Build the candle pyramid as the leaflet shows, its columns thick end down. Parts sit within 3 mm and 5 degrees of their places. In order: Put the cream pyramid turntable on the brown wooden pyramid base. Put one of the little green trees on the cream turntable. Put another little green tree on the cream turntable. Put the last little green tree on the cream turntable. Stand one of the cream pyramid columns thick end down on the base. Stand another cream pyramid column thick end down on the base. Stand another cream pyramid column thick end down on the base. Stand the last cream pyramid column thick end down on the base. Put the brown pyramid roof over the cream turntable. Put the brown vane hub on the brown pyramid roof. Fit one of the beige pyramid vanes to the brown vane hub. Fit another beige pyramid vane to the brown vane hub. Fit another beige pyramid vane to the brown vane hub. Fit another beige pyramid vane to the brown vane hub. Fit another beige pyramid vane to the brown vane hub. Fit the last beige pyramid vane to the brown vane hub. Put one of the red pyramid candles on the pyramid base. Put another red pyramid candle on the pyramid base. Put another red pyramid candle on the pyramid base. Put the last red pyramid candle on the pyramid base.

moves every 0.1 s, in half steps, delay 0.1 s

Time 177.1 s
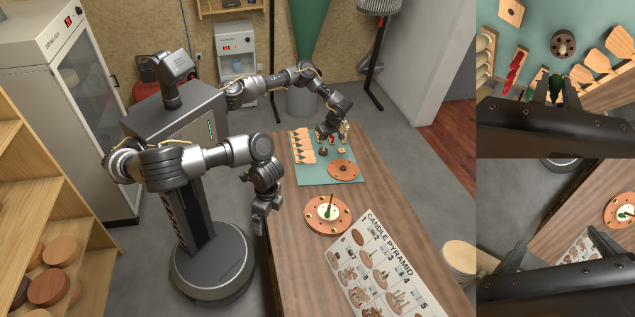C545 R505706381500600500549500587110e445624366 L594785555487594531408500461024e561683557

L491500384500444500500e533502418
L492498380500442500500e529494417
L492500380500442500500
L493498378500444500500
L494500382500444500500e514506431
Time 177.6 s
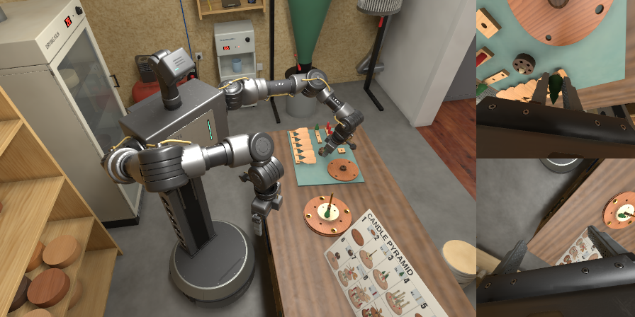C545 R505706381500600500549500587110e445624366 L592785525474594521438500421024e569684538

L494500382498444499500e512502437
L496498383498444499500e508502442
L494500381498444499500e504506447
L496500381500444500500e500514448
L494500381500444500500e499518451
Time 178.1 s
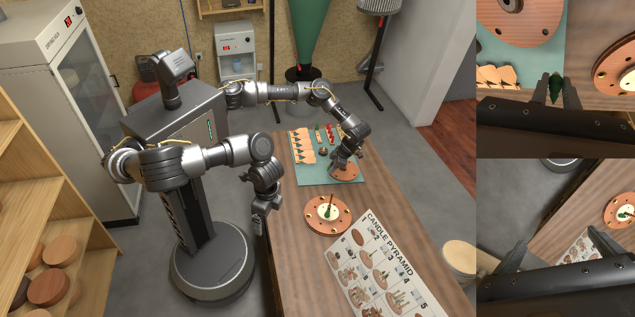C545 R505705381500600500549500587110e445624366 L590785495467594506482500402024e571686522

L497500379500442500500
L497500379500444500500
L496502381498450499500
L495506385498460499500
L493518399500472500500
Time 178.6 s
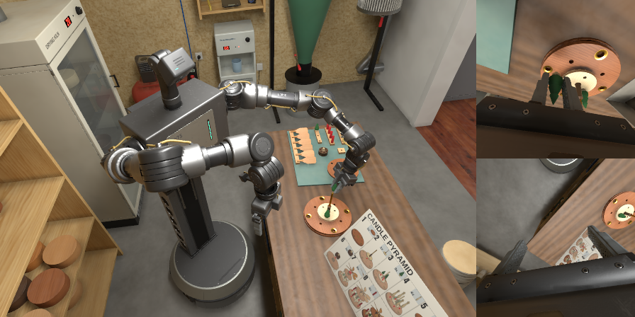C545 R505705381500600500549500587110e445624366 L589785465468594490529500404024e571691508

L490528415500484500500
L492532447
L495530475499498497500
L497520495
hold
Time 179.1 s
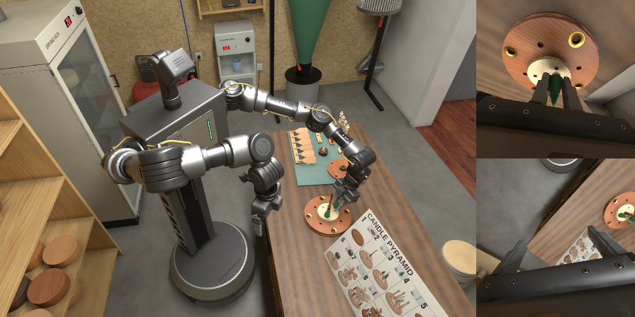C545 R505706381500600500549500587110e445624366 L587791447469594486542500409024e567697494

L499500502500500500500
L500500500
hold
hold
hold
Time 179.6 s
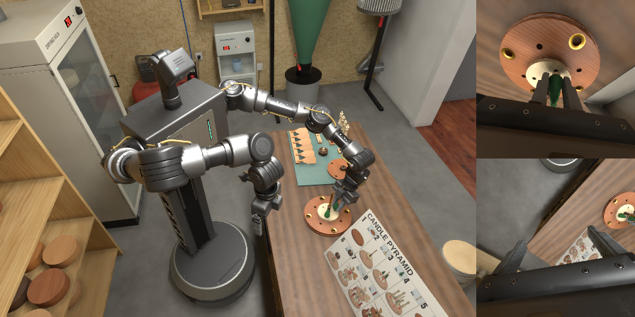C545 R505705381500600500549500587110e445624366 L587793447470594486542500409024e567698494

L498500499
L496504499
L496508499
L498512499
L500512500
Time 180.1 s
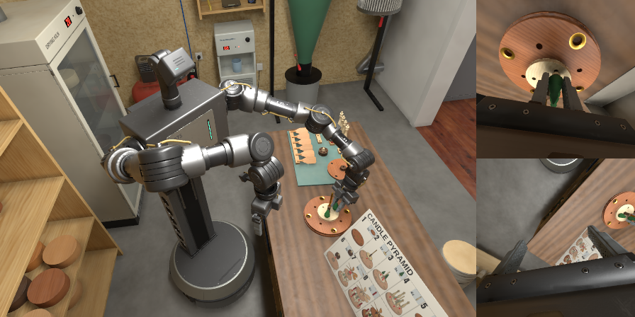C545 R505705381500600500549500587110e445624366 L587793447470594486542500409024e567698494

L500514500
hold
L500500500
hold
hold
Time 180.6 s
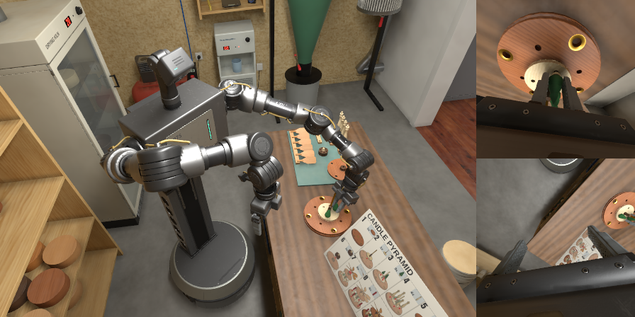C545 R504705381500600500549500587110e445624366 L587794447470594486542500409024e566699493

hold
hold
hold
L500494500
L500490500
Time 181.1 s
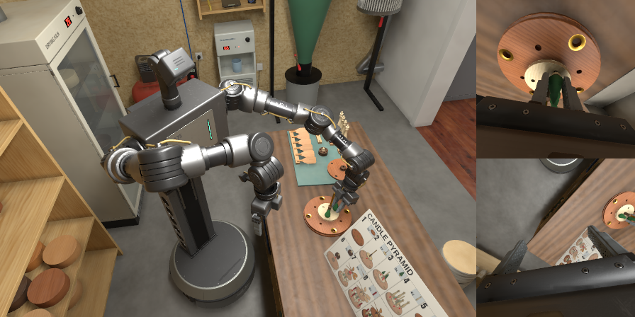C545 R504705381500600500549500587110e445624366 L587794447470594486542500409024e566699493

L500490500
hold
hold
hold
hold
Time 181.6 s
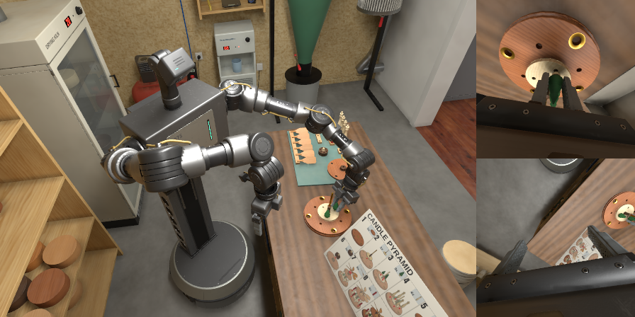C545 R505705381500600500549500587110e445624366 L587793447470594486542500409024e567698493

hold
L497502501
L497504501
L499508504
L499506502
L498504499
hold
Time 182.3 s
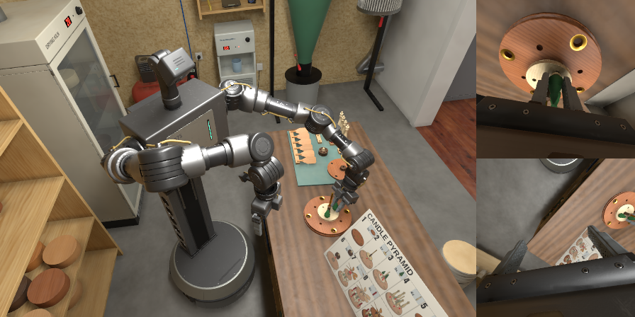C545 R505705381500600500549500587110e445624366 L587794448470594486542500409024e567699494

hold
L501500498
hold
L500502500
hold
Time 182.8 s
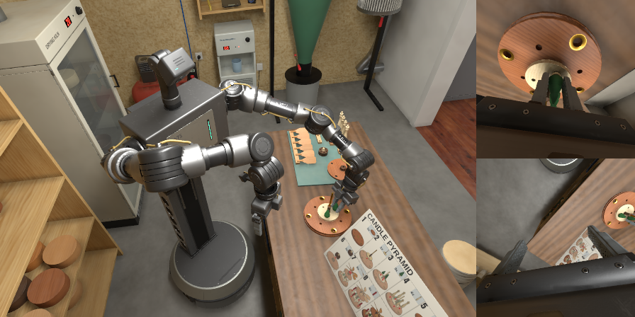C545 R505705381500600500549500587110e445624366 L587794447470594486542500409024e567699493

L499506502
L500508500
L500510500
hold
L500502500500500500510
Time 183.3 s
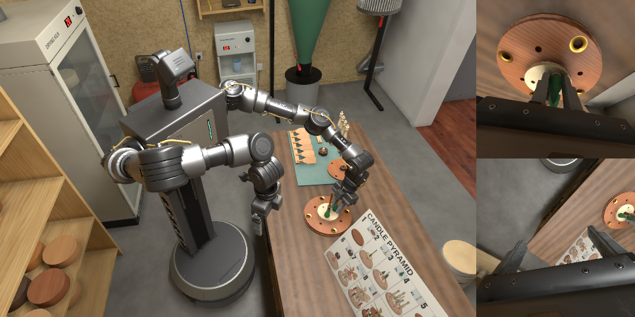C545 R505705381500600500549500587110e445624366 L587796447470594486542500409024e566700492

L500502500500500500509
hold
L500498500
hold
hold
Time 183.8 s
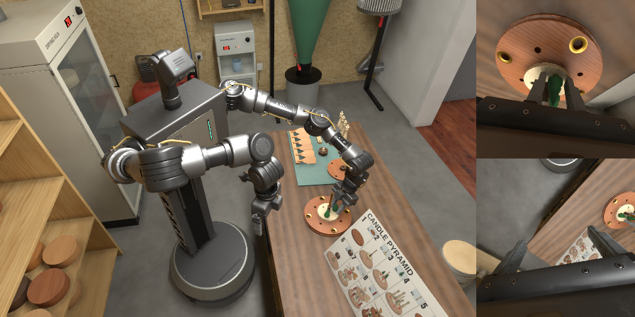C545 R505706381500600500549500587110e445624366 L587796447469594486542500409033e566700492

hold
L500500500
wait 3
L501486503
L505468504500500500504
L512444508500498500500
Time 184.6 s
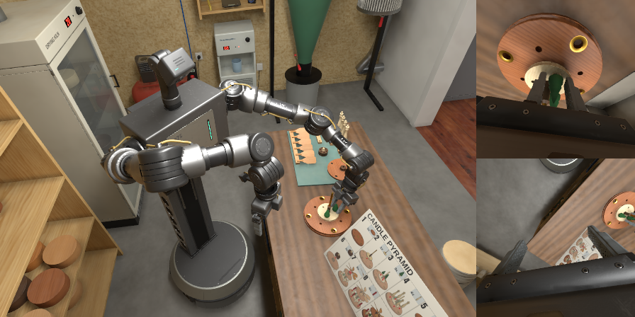C545 R505705381500600500549500587110e445624366 L587794448470594486542500409033e566700493

L513428517500496500500
L518414537500492500500
L519414559500484500500e522442589
L516428581500474500500e515448616
L514446595499468502500e504462625
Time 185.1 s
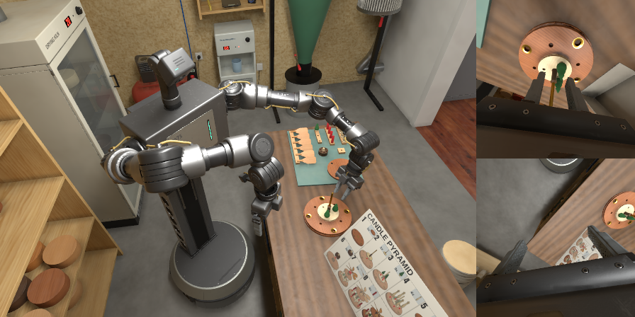C545 R505706381500600500549500587110e445624366 L591776456472594483549500413037e571688506

L507464601499464502500
L506478599499462502500
L504490598499460502500
L504496598499460502500
L502502597500460500500
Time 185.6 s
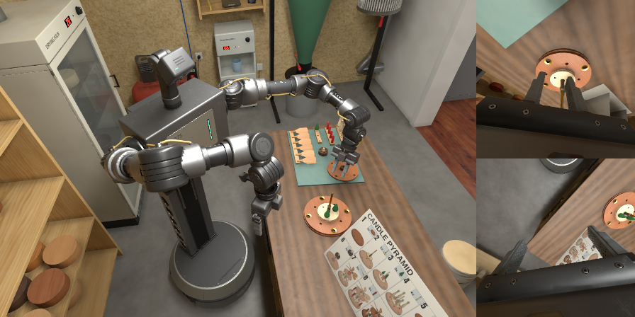C545 R505706381500600500549500587110e445624366 L593769480478594474575500433037e569683537

L500504597500462500500
L502506597500460500500
L502508597499460502500
L502508597500462500500
L500508599500462500500
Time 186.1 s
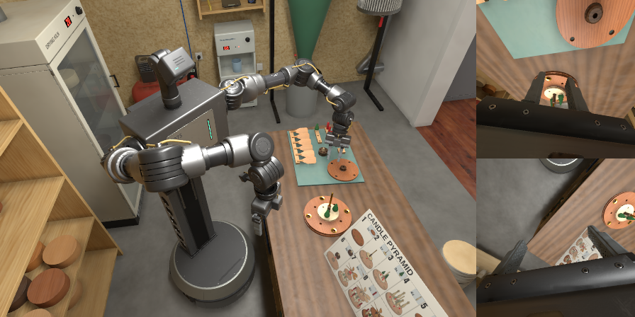C545 R505705381500600500549500587110e445624366 L594770505487594468593500463037e560682561

L500508599500460500500
L501508601500460500500
L502508599500462500500
L502508599500460500500
L502508597500460500500
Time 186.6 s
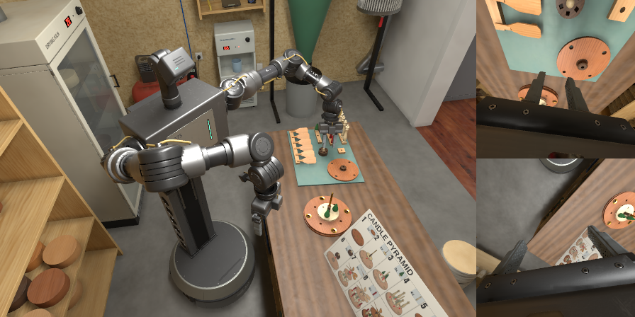C545 R505705381500600500549500587110e445624366 L595773530498594466600500496037e548677578

L502508599500460500500
L503506602500462500500
L501508601500462500500e464490535
L504508600500460500500
L502508599498460499500
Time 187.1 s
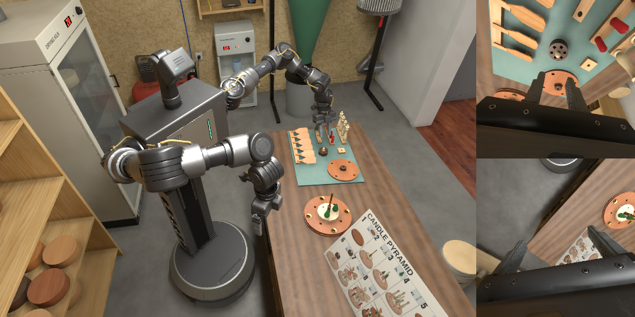C545 R505706381500600500549500587110e445624366 L595775555510594467596500529037e538673587

L500508605500460500500
L500508605501462498500
L502512612501464498500
L502516612500470500500
L501524603500480500500
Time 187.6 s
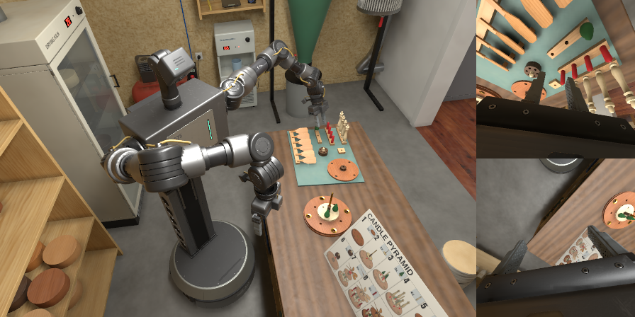C545 R504705381500600500549500587110e445624366 L596777581520594472581500559037e532671592

L500532584500488500500
L499536554
L500532525
L500520506
hold
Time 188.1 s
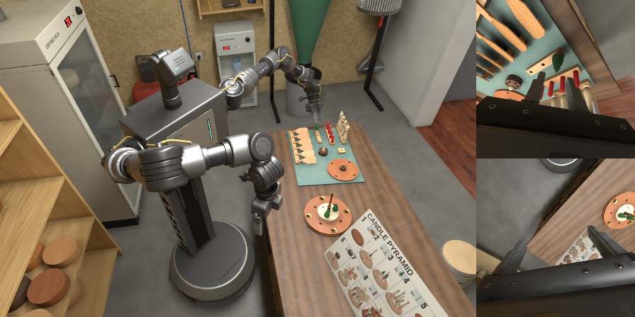C545 R505705381500600500549500587110e445624366 L596785597522594473576501565037e535677590

hold
hold
hold
L501516498500498500500
L502528501503498499500
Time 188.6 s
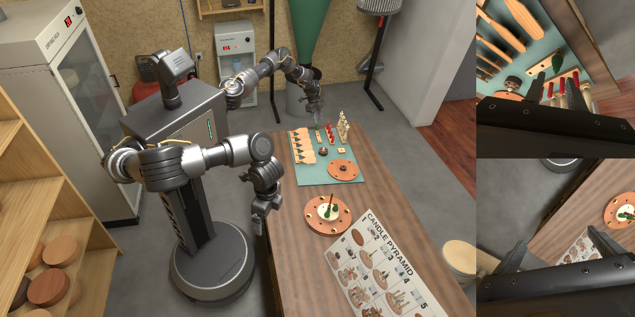C545 R505705381500600500549500587110e445624366 L596785597522594473576500565037e535677589

L507528504
L501526503
L496526499
L496528494
L497528495498500499500
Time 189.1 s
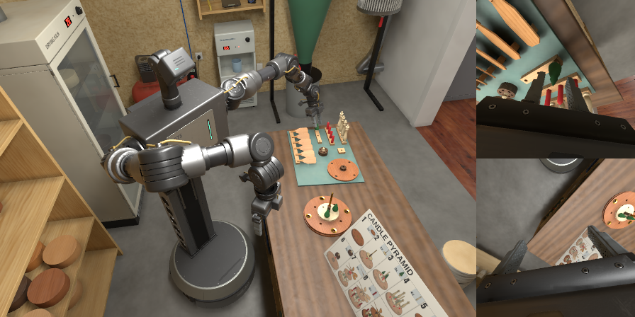C545 R505705381500600500549500587110e445624366 L597793597522594475576499565037e543682582

L497532495
L497530497
L498524499
L500514500
Le496506505
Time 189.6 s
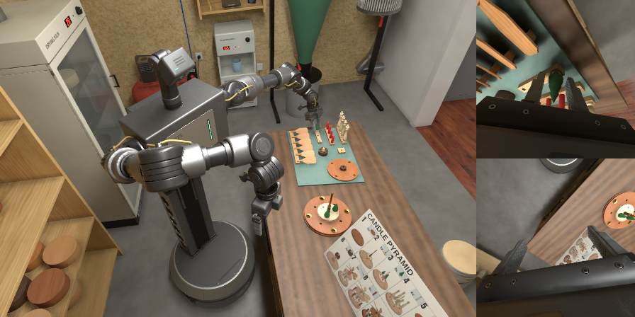C545 R505705381500600500549500587110e445624366 L596800597522594474576500565037e546694577

hold
hold
hold
L500500500500500500463
hold
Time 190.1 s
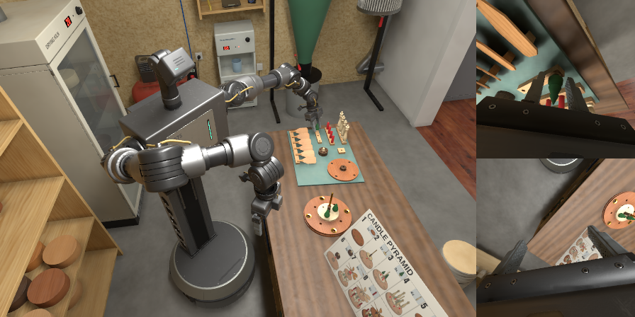C545 R505705381500600500549500587110e445624366 L596800596523594474576500565037e545694577

hold
hold
hold
L500494500
L500488500
L500482500
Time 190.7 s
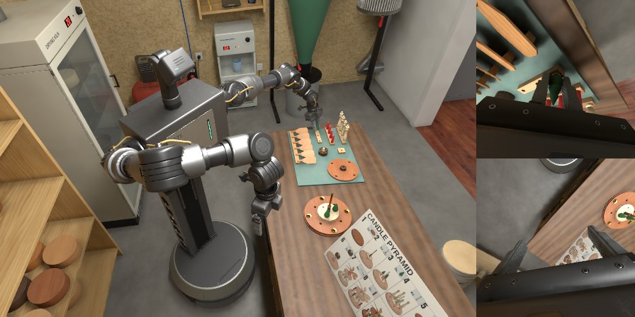C545 R505705381500600500549500587110e445624366 L596800596523594474576500565024e545694577

L500484500
L498490499
hold
hold
hold
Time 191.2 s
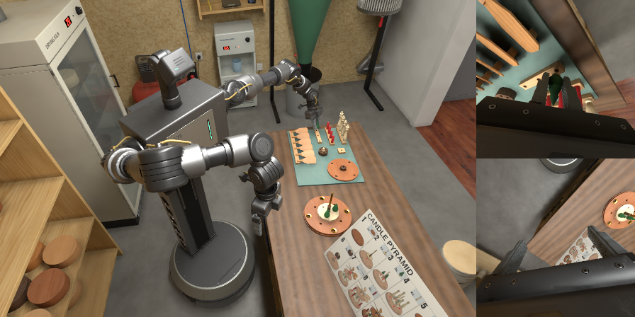C545 R504705381500600500549500587110e445624366 L596797596523594474576500565024e545689578

L501480496
L498460487
Re500500500 L491448457500498500500e464406545
L481450421
L483456396501498503500
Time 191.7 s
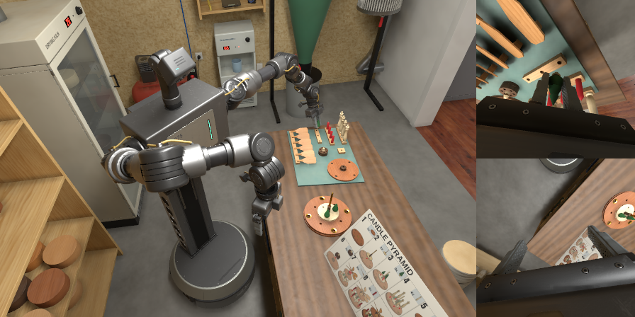C545 R505706381500600500549500587110e445624366 L596792594523594474575500566024e541679584

L486464380499498502500
L485488384499496502500
L484496388500494500500
L482500385500494500500
L482500387498494499500
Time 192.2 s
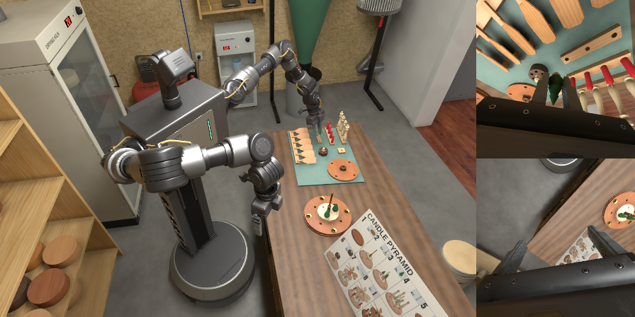C545 R505706381500600500549500587110e445624366 L591785566524594475573500568024e537668587

L482500385497494501500
L484500388499492502500
L484500386500494500500
L484500388500494500500
L482500387500494500500
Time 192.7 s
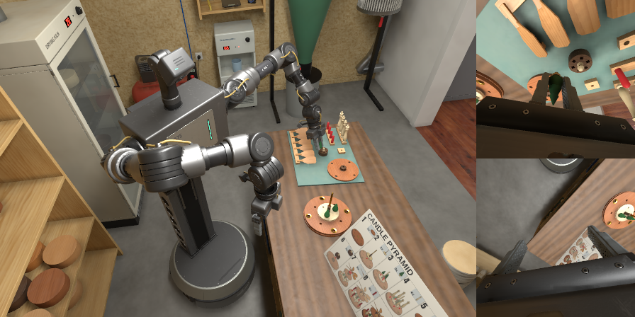C545 R504705381500600500549500587110e445624366 L587785538525594476569500573024e541672584

L482500387500494500500
L484500388500494500500
L482500385500494500500
L482500387500492500500
L482500385500492500500
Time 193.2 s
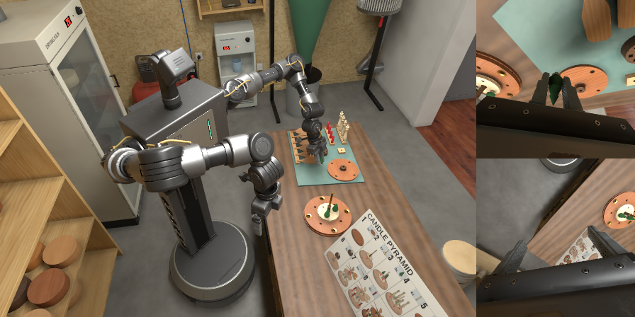C545 R505705381500600500549500587110e445624366 L583785510526594478565500576024e550683574

L482500385500494500500e548546417
L482500387500494500500
L482500385500494500500
L484500388500494500500
L484502386500494500500
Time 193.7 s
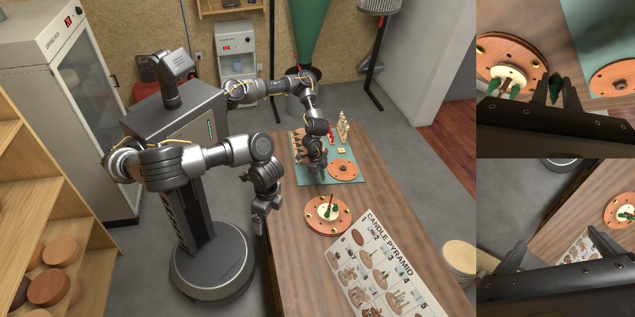C545 R505705381500600500549500587110e445624366 L578786482527594479560500580024e561695554

L485508390
L487518401
L493526418500498500500
L498532449
L502530475e499514470
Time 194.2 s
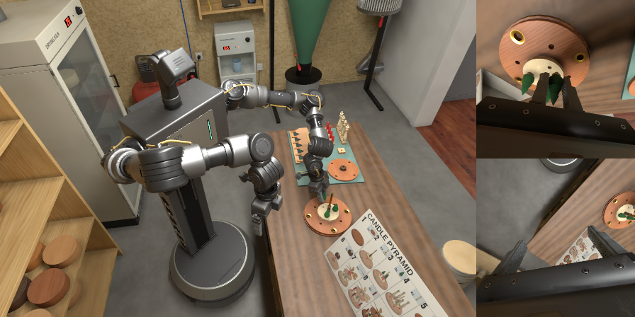C545 R505706381500600500549500587110e445624366 L575789456528594480558500582024e566704528

L502520494
hold
hold
hold
hold
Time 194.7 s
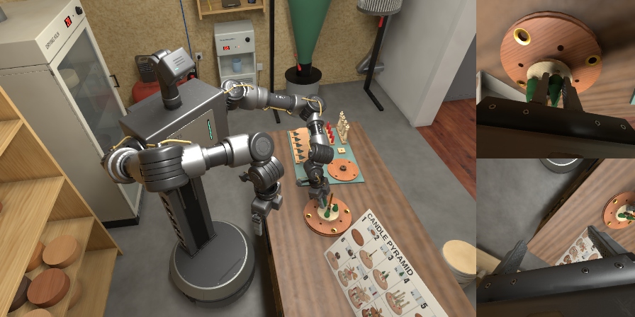C545 R505705381500600500549500587110e445624366 L575793453528594480557501582024e566706524

L499500502502500501500
L503502503501500503500
L504506501501500503500
L502508501
L500512500
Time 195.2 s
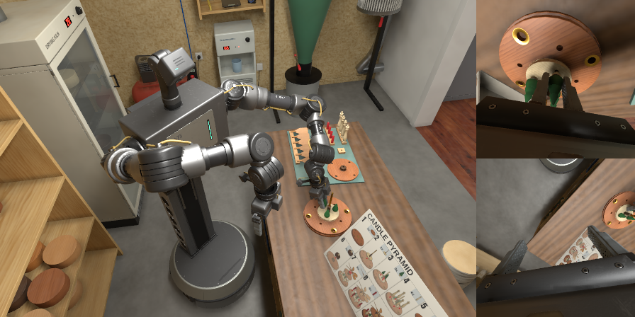C545 R505705381500600500549500587110e445624366 L576794453527594480557501582024e566706524

L499512502
L500500500
hold
hold
hold
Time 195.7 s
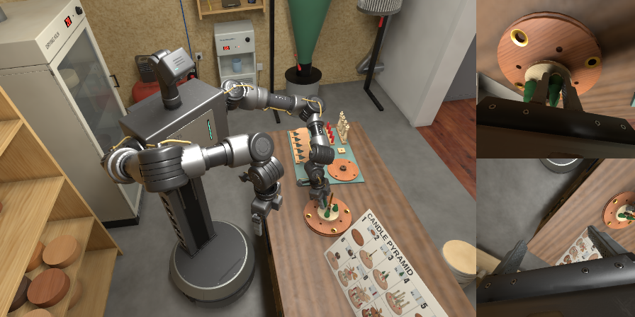C545 R505705381500600500549500587110e445624366 L576795453527594481557500582024e566707524

hold
hold
L500494500
L500488500
hold
